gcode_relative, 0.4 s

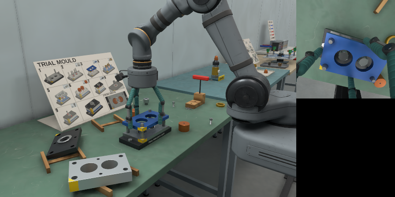R 469 200 69, 1 0 -100, 87 -50 1, 112. Base. Camera -61 819 411, 60 -74 -30, -78 -63 -1

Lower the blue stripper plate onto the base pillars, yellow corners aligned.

G91 G1 X0.1 Y0.1 Z-22.5 A0.0 B0.0 C0.0 S102.9
